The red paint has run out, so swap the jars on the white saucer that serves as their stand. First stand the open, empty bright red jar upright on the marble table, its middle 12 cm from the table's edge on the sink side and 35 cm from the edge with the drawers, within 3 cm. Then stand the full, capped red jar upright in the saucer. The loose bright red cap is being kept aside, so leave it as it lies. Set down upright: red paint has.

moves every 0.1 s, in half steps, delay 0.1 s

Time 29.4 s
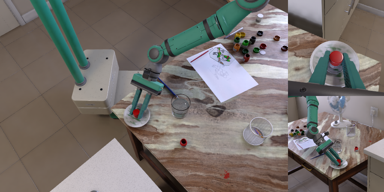C558 R474730365462567436414500551051e579627422

hold
hold
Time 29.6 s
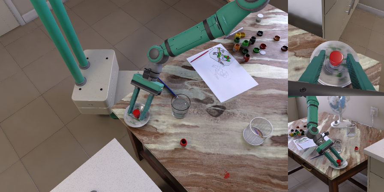C558 R474730365462567436414500551052e579627422

R502494504
R506484512
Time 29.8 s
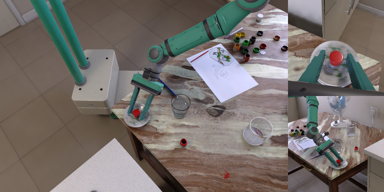C558 R474729366462567436414500551052e579626422

R511468520503500500506
R513446526
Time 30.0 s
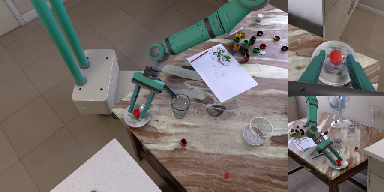C558 R475727367462567437414500551054e581623423

R514432525501500498540
R512428521501500498538
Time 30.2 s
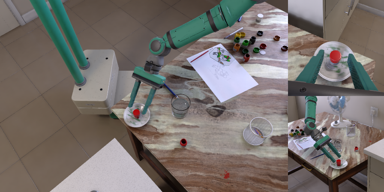C558 R477717371463568437414500551096e582615425

R505434513503502500531
R504446508
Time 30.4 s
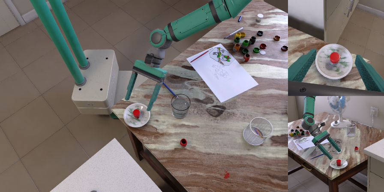C558 R478712372463569438414500551119e583607425

R504460505501500498509
R505474506
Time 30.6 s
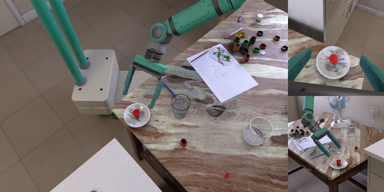C558 R479707372463569438414500551128e583601426

R501486506
R499494502
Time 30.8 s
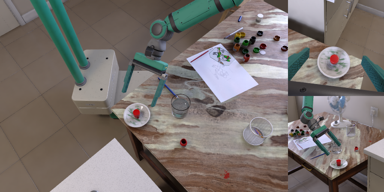C558 R478706373463569438414500551128e582599426

R502498501
hold
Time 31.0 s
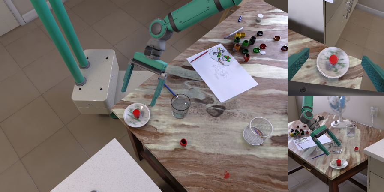C558 R478705373463569438414500551128e582599426

R503500500
hold
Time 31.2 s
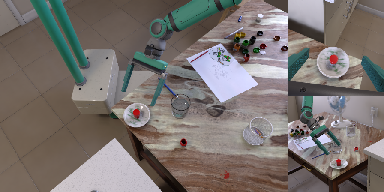C558 R479705373463569438414500551128e582599426

hold
R500500500
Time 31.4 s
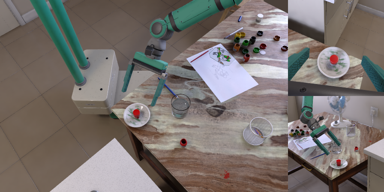C558 R479705373463569438414500551128e583599426

R497500500
hold
R500500500
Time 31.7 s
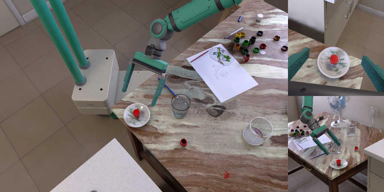C558 R478706373463569438414500551128e582599426

hold
hold
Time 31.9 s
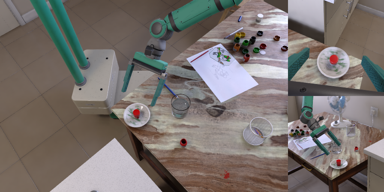C558 R479706373463569438414500551128e583599426

hold
hold
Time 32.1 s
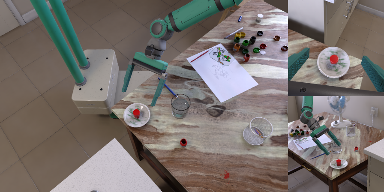C558 R479706373463569438414500551128e583599426

hold
hold
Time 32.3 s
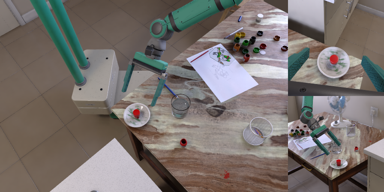C558 R479706373463569438414500551128e583599426

done
